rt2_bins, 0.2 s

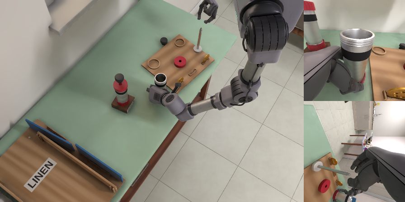R 115 -300 204, 46 60 -66, -81 59 -3, 24, tips 15 27 124, 22 67 125, 5 66 125, -11 40 66, -27 37 60. L 329 -3 21, -21 -58 -79, -94 35 0, 53, tips 15 -11 124, 23 -78 125, 5 -80 125, -12 -43 56, -28 -40 51. Base. Camera 376 876 1419, 0 -51 -86, -100 1 -1

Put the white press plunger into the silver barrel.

0 118 130 122 127 134 129 191 128 128 128 128 128 128 128 128 128 128 128 128 128 128 128 128 128 128 128 128 128 153 128 128 128 128 128 128 128 128 128 128 128 128 128 128 128 128 128 128
